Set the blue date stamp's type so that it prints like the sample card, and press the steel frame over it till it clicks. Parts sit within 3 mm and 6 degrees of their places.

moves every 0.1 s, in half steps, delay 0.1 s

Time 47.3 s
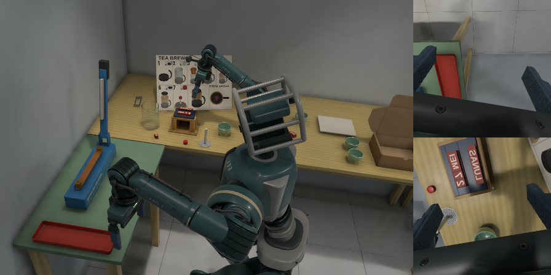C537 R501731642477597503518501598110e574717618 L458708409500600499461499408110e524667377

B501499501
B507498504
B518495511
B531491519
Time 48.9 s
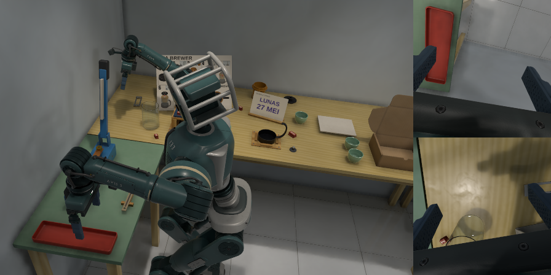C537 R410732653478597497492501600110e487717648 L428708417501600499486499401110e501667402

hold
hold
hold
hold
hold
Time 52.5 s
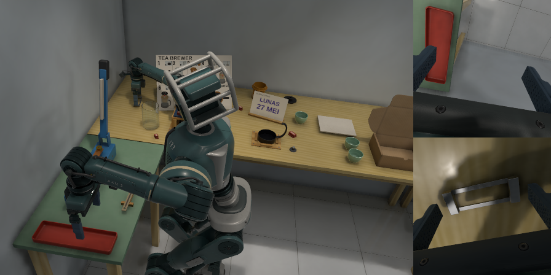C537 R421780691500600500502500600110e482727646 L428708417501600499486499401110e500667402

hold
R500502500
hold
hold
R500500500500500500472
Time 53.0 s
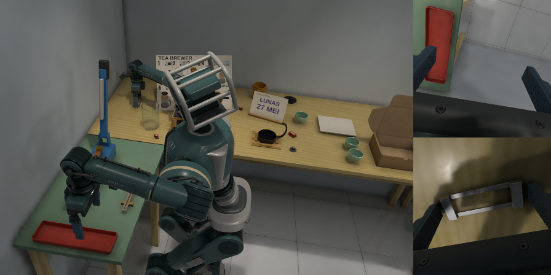C537 R421782691500600500502500600110e482728646 L428708417501600499486499401110e500667402

hold
hold
hold
hold
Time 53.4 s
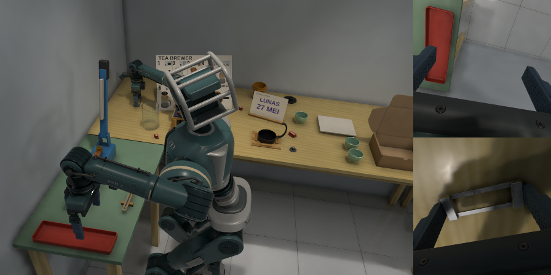C537 R421782691500600500502500600097e482728646 L428708417501600499486499401110e500667402

hold
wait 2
R501474498500494500500
R500446494500486500500
R504422480500468500500
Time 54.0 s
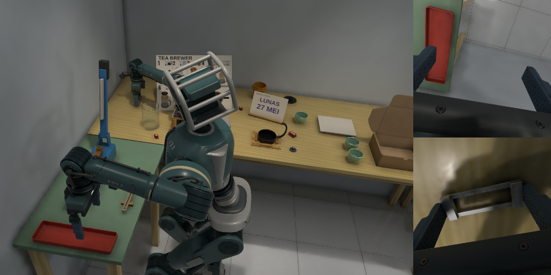C537 R421779690500600500499500600097e482727646 L428708417501600499486499401110e500667402

R506416464500452500500
R509420452500440500500
R510430446498436499500
R510438444498436499500
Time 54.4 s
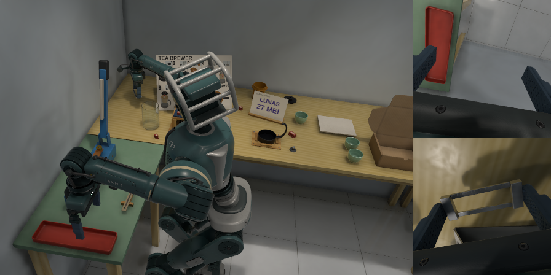C537 R422762683500600501464499593097e487723648 L428708417501600499486499401110e500667402

R509442441498436499500
R510444439500434500500
R511444437500436500500
R512444434498440499500
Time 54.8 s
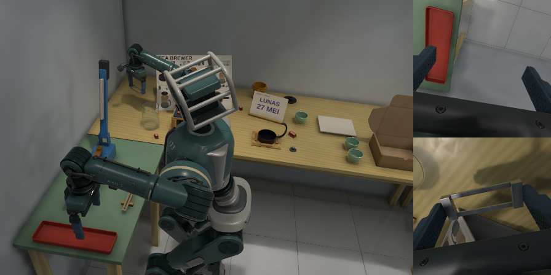C537 R424750670500600500425500566097e492720650 L428708417501600499486499401110e500667402

R511446433498446499500e506484500 Le500500500
R509454441500458500500e508474501 Le500500500
R508464454500470500500e506474500
R504480474498484499500e504484500
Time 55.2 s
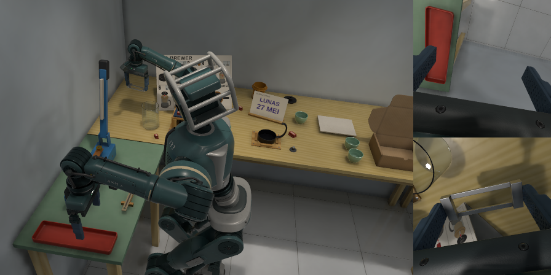C537 R426739657500600500407500536097e494716650 L428708417501600499486499401110e500667402

Re498490499
hold
hold
B499501499
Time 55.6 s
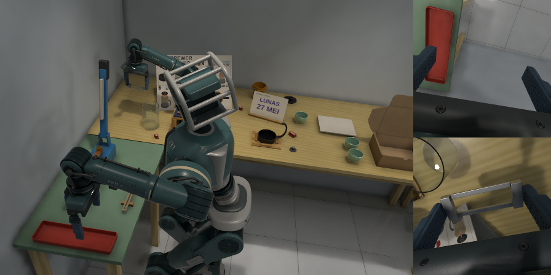C537 R427738655500600499405501532097e495714650 L428708417501600499486499401110e500667402

B493505492
B483512478
B472521463
B463529451
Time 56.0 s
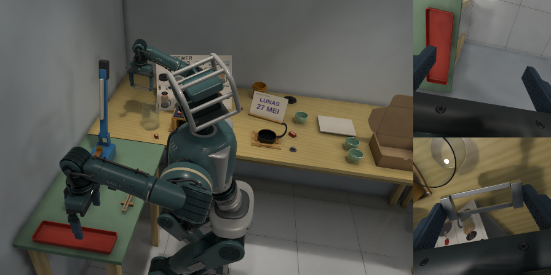C537 R436738655501600499407501536097e501714648 L428708417501600499482499402110e500667400

B459533445
B458533444
B462530448
B469525457
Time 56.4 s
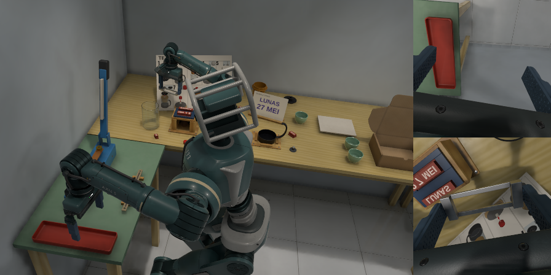C537 R474738649500600499413500550097e535714633 L428708415501600499467499406110e497667388

B479517471
B490508487
hold
hold
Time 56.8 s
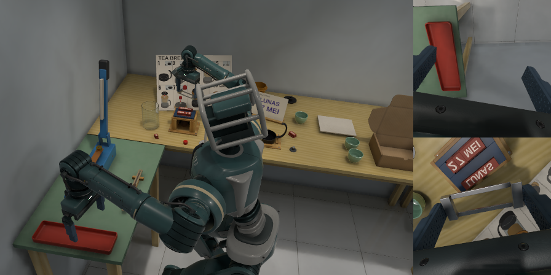C537 R491737644500600499417500556097e555714621 L428708414500600499460499408110e494667381

hold
hold
hold
hold
R497510477500486500500
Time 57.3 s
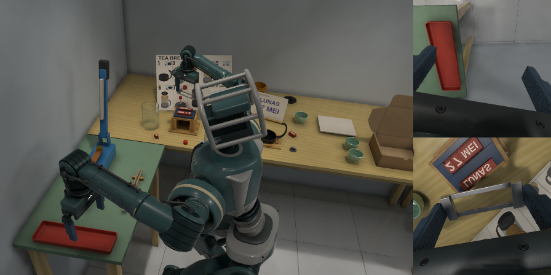C537 R490738645500600499417501556097e554714622 L428708415500600499460499408110e494667381

R495524455500470500500
R493540443500454500500
R494548448500448500500
R496554464500456500500
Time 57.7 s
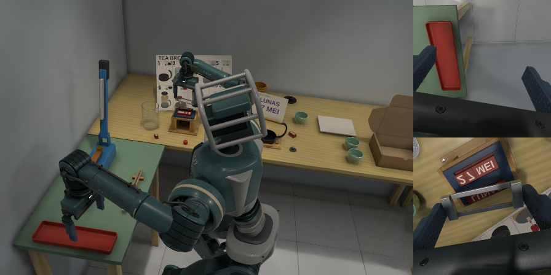C537 R489744636500600500406500534097e557715621 L428708415500600499460499408110e494667381

R500552480500472500500
R499534493500486500500
hold
R500500500
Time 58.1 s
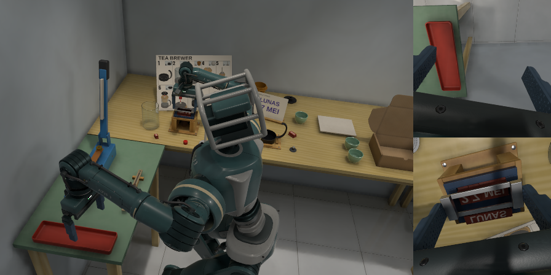C537 R488752632500600500401500516097e560717621 L428708415500600499460499408110e494667381

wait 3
R499500502
hold
R499500502
hold
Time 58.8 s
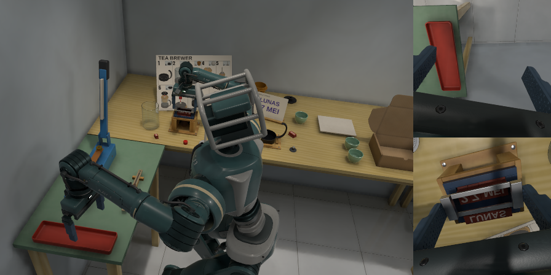C537 R488752632500600500401500516097e560717621 L428708415500600499460499408110e494667381

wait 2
R501510498499500502500
R501520498
R501522498
R498518499
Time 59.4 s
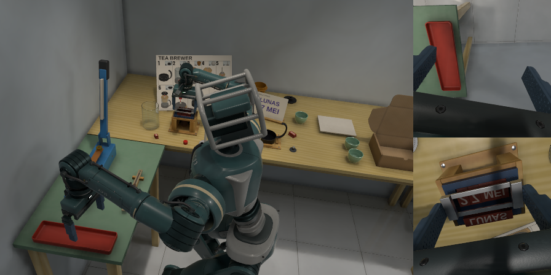C537 R488754632500600500401500516097e561718621 L428708415500600499460499408110e494667381

R498514499
R500516500
hold
R500502500
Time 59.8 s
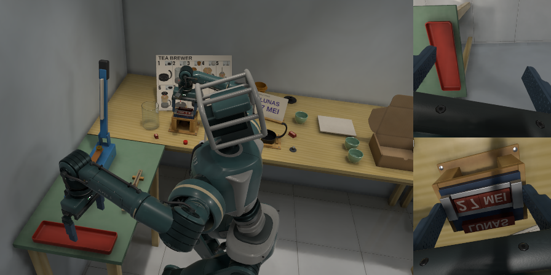C537 R488758632500600500401500516097e561718621 L428708415500600499460499408110e494667381

hold
hold
R499508502500498500500
R499516502
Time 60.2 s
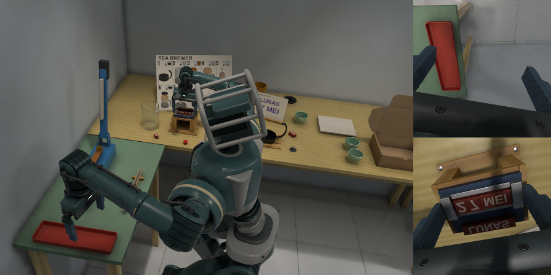C537 R488758632500600500401500516097e561718621 L428708415500600499460499408110e494667381

R499526502
R499538502
R499538502
R499532502
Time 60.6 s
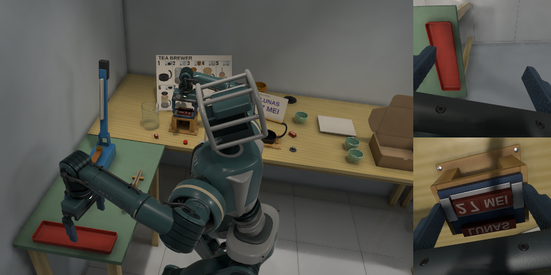C537 R488759632499600500401499516097e562718621 L428708414500600499460500408110e494667381

R499518502
R499504502
R499496502
R499490502
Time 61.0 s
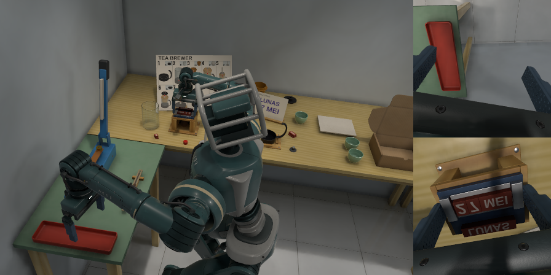C537 R488759632499600500401499516097e562718621 L428708415500600499460499408110e494667381

R499490502
R498492499
hold
hold
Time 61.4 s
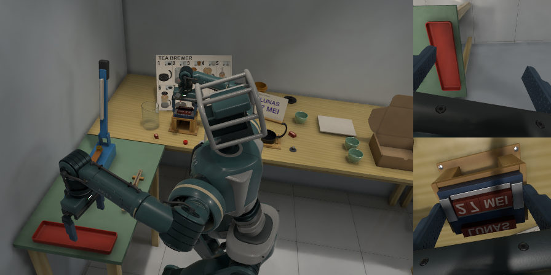C537 R488758632500600500401500516097e561718621 L428708415500600499460499408110e494667381

R498504499
R499508497501500503513
hold
R500504500
hold
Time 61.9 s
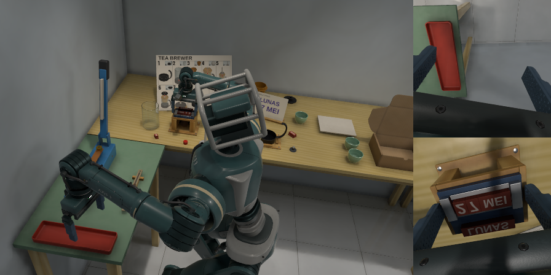C537 R488759632499600500401499515107e562718621 L428708415500600499460499408110e494667381

R502498501
R500478500
R499456497
R497436481
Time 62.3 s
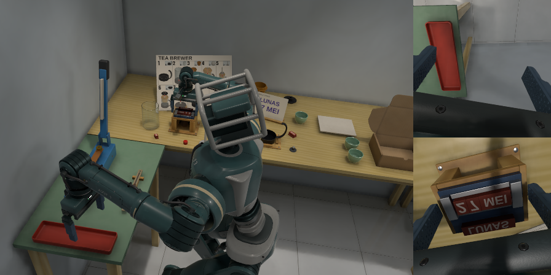C537 R488757632499600500401499516110e562718621 L428708415500600499460499408110e494667381

R494422463
R493418445
R490422435e469476502
R488430434e470460500
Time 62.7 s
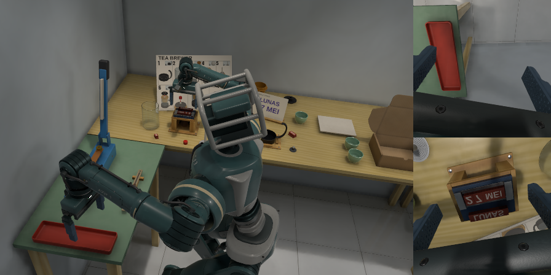C537 R487742625499600500401499516110e557716621 L428708415500600499460499408110e494667381

R489438439e479452498
R493452449501500498500e486456496
R496466464e491466496
R496482479
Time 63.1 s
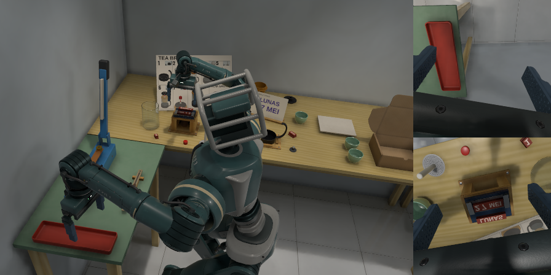C537 R485729612499600501401499516110e552707621 L428708415500600499460499408110e494667381

hold
hold
hold
hold
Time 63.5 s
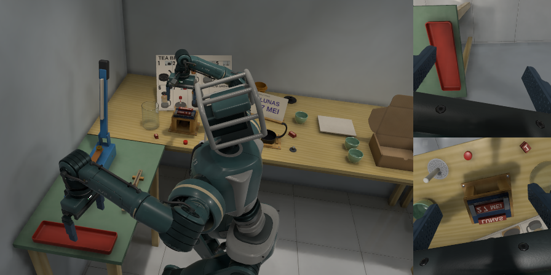C537 R485726609499600501401499516110e551705621 L428708415500600499460499408110e494667381

hold
hold
hold
hold
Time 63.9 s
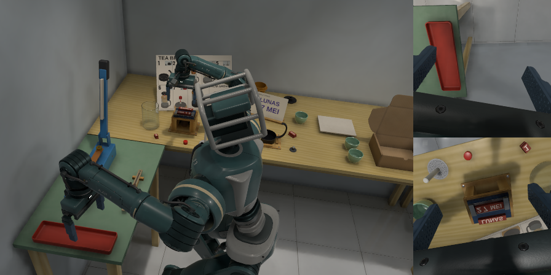C537 R485726609499600501401499516110e551705621 L428708415500600499460499408110e494667381

hold
hold
hold
hold
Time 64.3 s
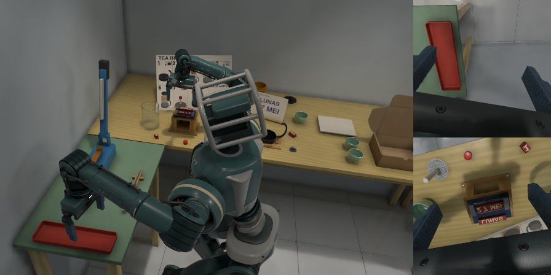C537 R485726609499600501401499516110e551705621 L428708415500600499460499408110e494667381

done
